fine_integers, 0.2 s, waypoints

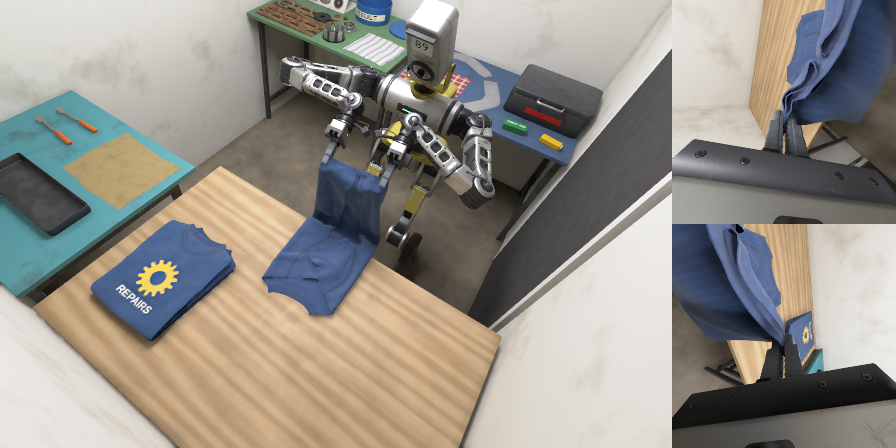R 480 -124 1034, 85 7 -53, 52 5 85, 4. L 460 77 1039, 84 8 -53, -53 -5 -85, 5. Base. Camera 1214 311 1841, -54 -27 -80, -54 84 8
48034,-12386,103350,15447,16826,9355,446,45977,7730,103853,-16662,15267,-8415,530,0,0,0

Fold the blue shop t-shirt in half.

48035,-12379,103355,15460,16826,9369,570,46016,7753,103869,-16627,15248,-8422,658,10314,64,68
